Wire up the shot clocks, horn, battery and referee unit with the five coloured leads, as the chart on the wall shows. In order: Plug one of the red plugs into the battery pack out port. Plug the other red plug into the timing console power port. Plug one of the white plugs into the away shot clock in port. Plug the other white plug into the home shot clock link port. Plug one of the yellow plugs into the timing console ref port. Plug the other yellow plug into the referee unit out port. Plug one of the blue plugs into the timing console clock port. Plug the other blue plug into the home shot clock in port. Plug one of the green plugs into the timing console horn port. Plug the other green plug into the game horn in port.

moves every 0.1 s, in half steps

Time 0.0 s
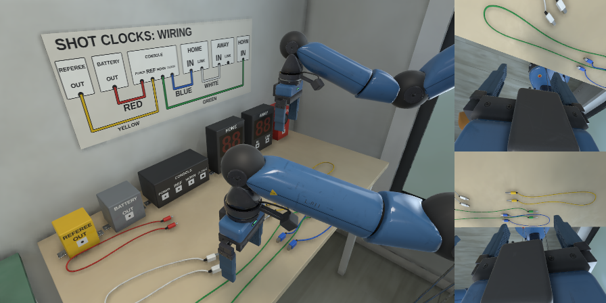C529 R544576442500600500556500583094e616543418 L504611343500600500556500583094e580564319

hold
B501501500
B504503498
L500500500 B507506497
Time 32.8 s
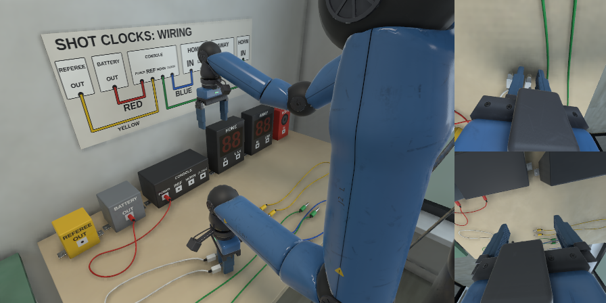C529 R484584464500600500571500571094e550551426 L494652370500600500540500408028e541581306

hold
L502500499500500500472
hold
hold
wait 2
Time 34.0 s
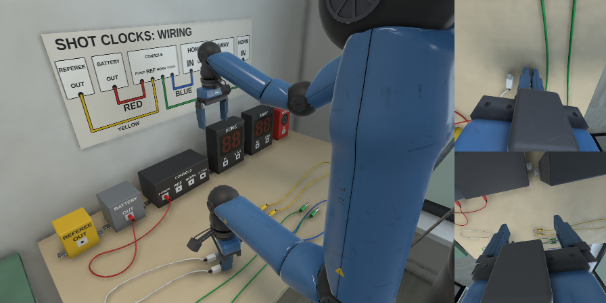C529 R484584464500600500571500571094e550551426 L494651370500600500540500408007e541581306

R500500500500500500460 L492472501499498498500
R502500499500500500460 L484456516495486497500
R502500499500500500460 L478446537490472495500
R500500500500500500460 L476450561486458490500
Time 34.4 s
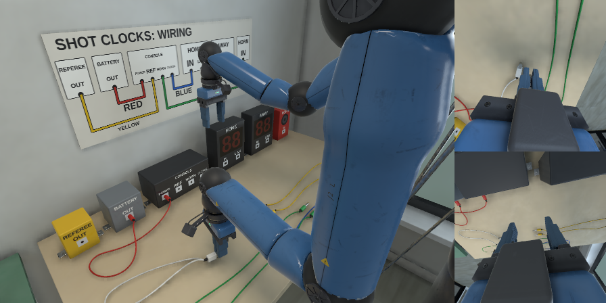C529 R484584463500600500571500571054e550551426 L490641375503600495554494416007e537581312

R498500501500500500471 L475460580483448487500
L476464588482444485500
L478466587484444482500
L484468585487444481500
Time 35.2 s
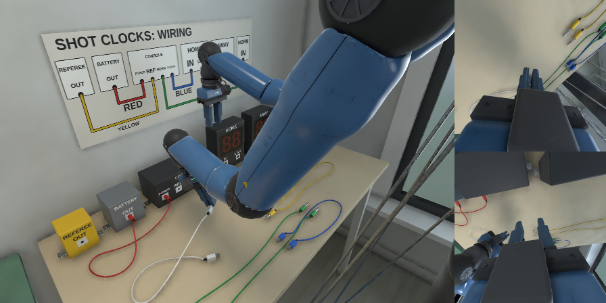C529 R484584464500600500571500571031e550551426 L483630410538592493591461483007e509572350

R510526486495500516500 L503500568499442477500
R523550474490502528500 L508506563503442478500
R531570460486502540503 L511512560506442479500
R539584452483504550500 L517518558508442479500
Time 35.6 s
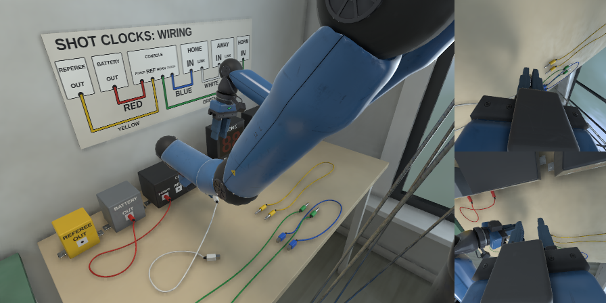C529 R489597457474596492568524569031e565564421 L485632426553583517579444526007e503567355

R542588448479508553500 L516520556510442480500
R542590448479510553500 L515522552513446481500
R538590450481512550500 L511520547513450483500
R531588452481512546500 L505516534509462489500
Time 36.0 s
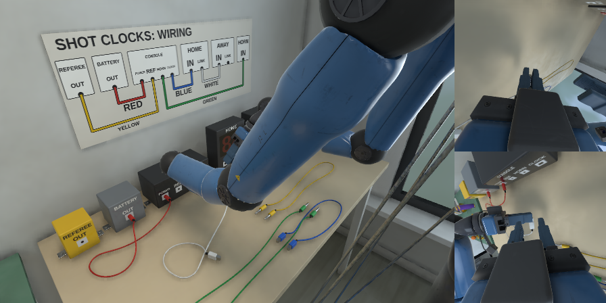C529 R498617445439577482557559557034e593579407 L488636437552573544555431548007e505569352

R519582456483512537500 L502510520507478496500
R500570460488508523500 L501504508504490499500
R480556464 L501502502502496499500
R474544471501500502500
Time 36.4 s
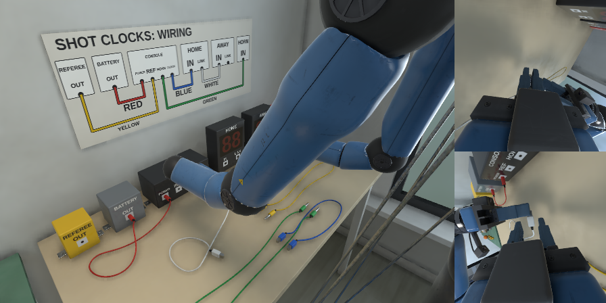C529 R497632437427566480550571550034e602581399 L488637439550571550550429550007e506570351

R476534476
R481526481
R487518485500500500466
R495510491
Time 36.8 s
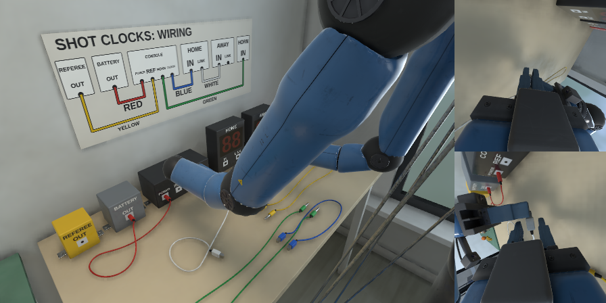C529 R493637433427566480550571550034e600581400 L488637439550571550550429550007e506570351

R499502498
hold
hold
R500500500
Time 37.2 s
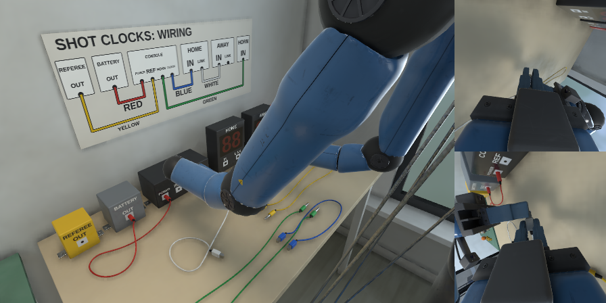C529 R493637433427566480550571550015e600581400 L488637439550571550550429550007e506570351

hold
hold
L502500499500500500517
hold
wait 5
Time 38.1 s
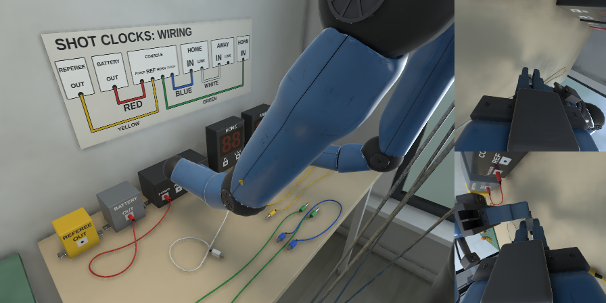C529 R493637433427566480550571550015e600581400 L488637439550571550550429550018e506570351

hold
hold
hold
L496494495
L490484489
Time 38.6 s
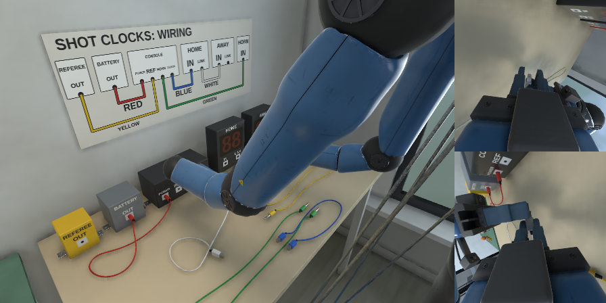C529 R493637433427566480550571550015e600581400 L488637439550571550550429550024e506571350

L477472476499500503500
L466458461496498508500
R504496507501500497500 L460462442487496519505
R511492520505500496500 L458480423478492537500
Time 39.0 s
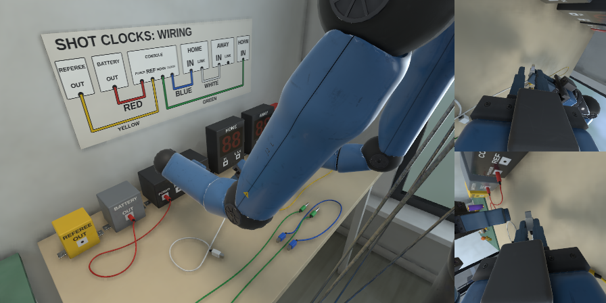C529 R493637434428566480550570551015e600581400 L480629430543577547554436554024e509574344

R522486541510500491500 L460492414472490549507
R534478567517502482500 L461494412469492554500
R544470589522500478500 L460494416472494555500
R550470603525500475500 L461494420473496553500
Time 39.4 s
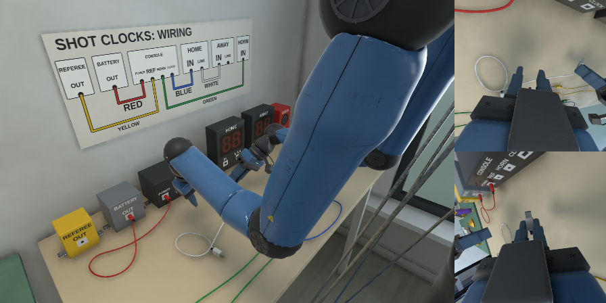C529 R500632448436576489558557558015e599580402 L471628411506595531569474568031e520579332

R555478612529500472500 L468494435478496543500
R557490616528500470500 L479496456485498530500
R557506616528500470500 L488498475491500518500
R556520614529500472500 L495500491
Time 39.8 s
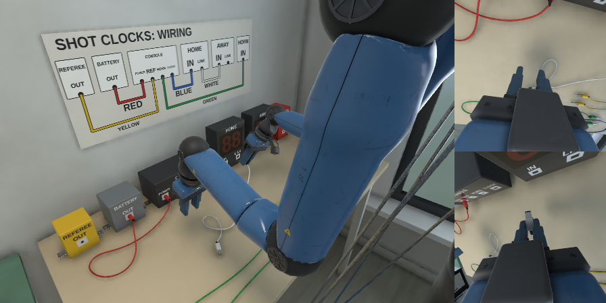C529 R513630473453588506567531568015e594579410 L466626400482597519571499571031e526581327

R554528609529502472500
R550530602525502475500
R541524581520500479500
R527516552514500485500
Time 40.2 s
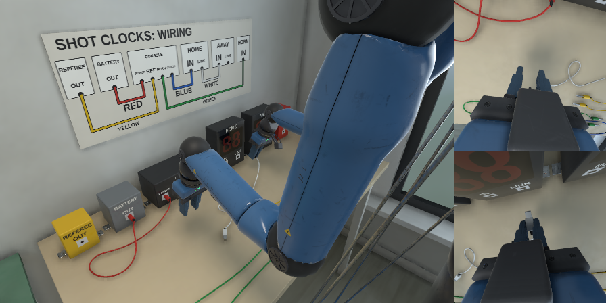C529 R523636493469593521571508570015e590576418 L466627400482597519571500571031e526581326

R515508527510500492500
R506502511
hold
hold
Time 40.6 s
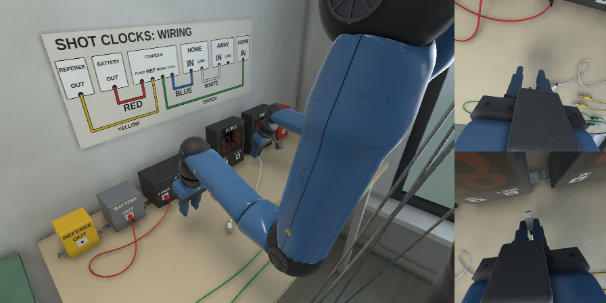C529 R525638498473593527571500571015e590575419 L466627400482597519571500571031e526581326

R507502508
R518506522
R533508542
R546510557
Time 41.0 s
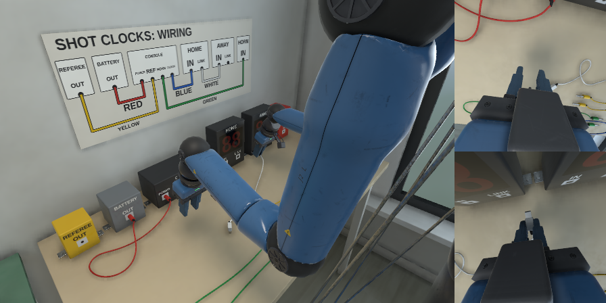C529 R529639503473593527571500571015e590574422 L466627400482597519571500571031e526581326

R551514566
R549514566
R539512561
R521512552
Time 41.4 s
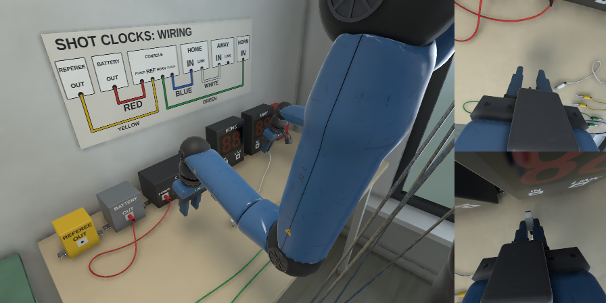C529 R540642518473593526571500571015e590570432 L466627400482597519571500571031e526581326

R500510538
R485504526
R481500519
R483500518
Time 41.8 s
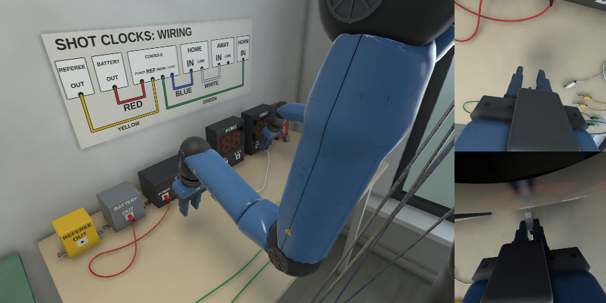C529 R538644525473593527571500571015e587565441 L466627400482597519571500571031e526581326

R484500516
R485496513
R481492519
R480490521
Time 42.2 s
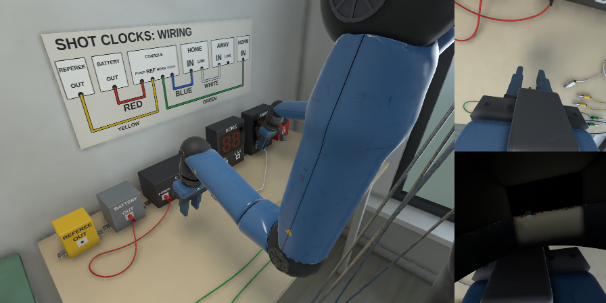C529 R535644527474593525571500571015e584560446 L467626400482596519571500571031e526581326

R482488521503500501500
R486490515
R492494509
R497498503
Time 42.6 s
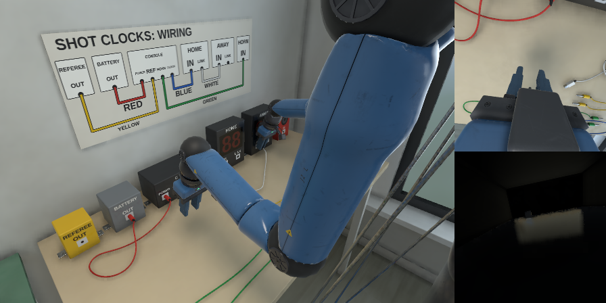C529 R535644528475594525571500571015e582558447 L467626400482596519571500571031e526581326

R499498503
hold
hold
hold
R500500500500500500500
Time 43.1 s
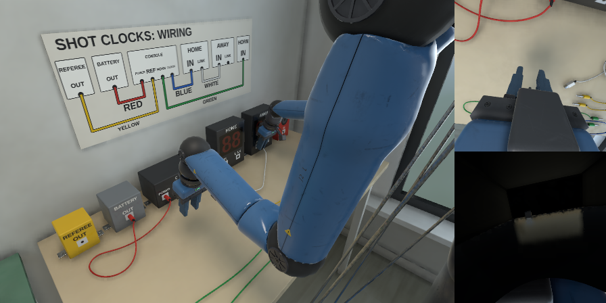C529 R535644528474593526571500571015e583559446 L466627400482597519571500571031e526581326

hold
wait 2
R500500500500500500516
hold
hold
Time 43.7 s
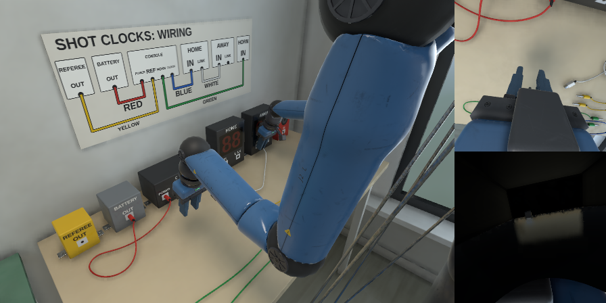C529 R535644528474593526571500571020e583559446 L466627400482597519571500571031e526581326

hold
hold
hold
R502494499 L502500499498496501500
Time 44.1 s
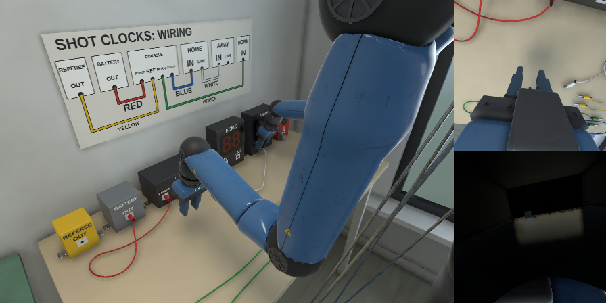C529 R535644528474593526571500571031e583559446 L466627400482597518570500571031e526581326

R503482497501500502500 L507500502497488499500
R509468489 L512498505499476498500
R524454476 L521498506497458497500
R543446459 L530500507496446495497
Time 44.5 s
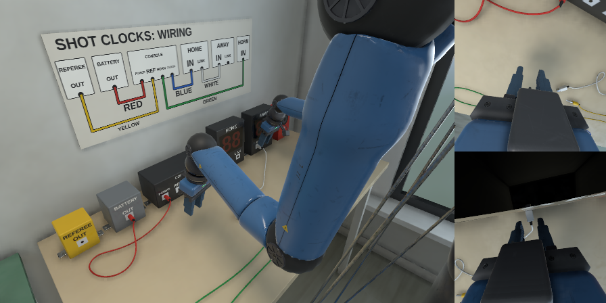C529 R537637525474593526571500571031e587565439 L469627401480597513555500583031e526581328

R562454440 L535498510498438494500
R569466429 L537498509498436494500
R568476430 L537500509498436492500
R557486443 L535502512499434492500
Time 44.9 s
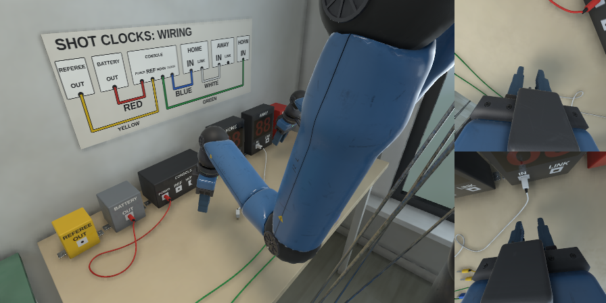C529 R553628509473593527571500571031e598576421 L478627403482598500503500600028e525580332

R538492462 L535504512501434491500
R520496479 L535508512502436493500
R508500491 L536510514502436493500
L538512513502434493500
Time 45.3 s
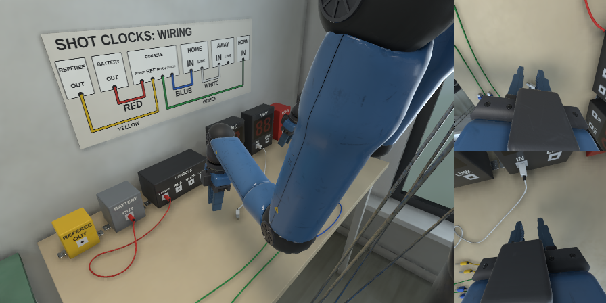C529 R557627505473593526571500571031e601578415 L486629406489599494454500589028e525579336

L538514513504434494500
R501500497 L538516513506436494500
L536518514506436494500
L537520515505434496500
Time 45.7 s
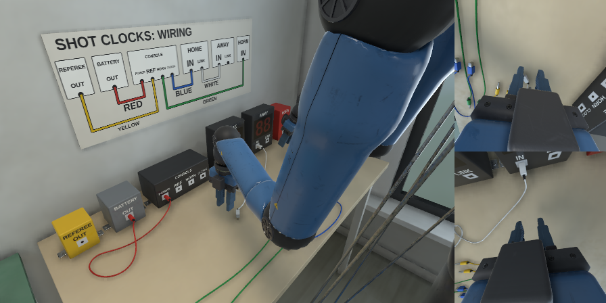C529 R557627505474593526571500571031e601578415 L494633409496600494417500556028e525579338

L537522515505434496500
L536524514508436498500
L534522514508438498500
L529518512506446498500
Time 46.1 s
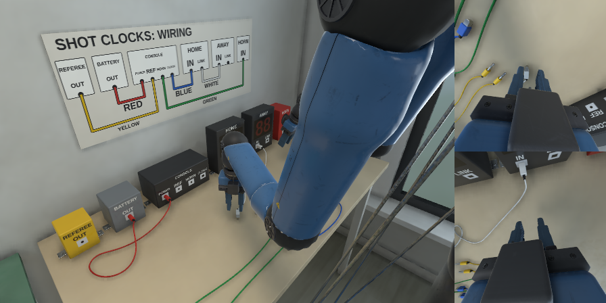C529 R557627505474593526571500571031e601578415 L502638413500600498401500510028e527579338

L520512508504462501500
L512508505504478501500
hold
hold
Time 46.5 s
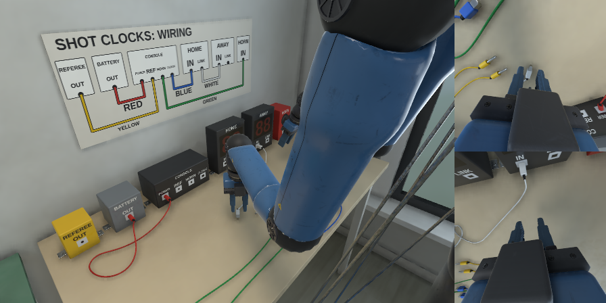C529 R557627505474593526571500571031e601578415 L504639414500600500400500496028e528579337

L498514501500504500500
L496530501500506500500
L496542499500508500500
L496546499500510500500
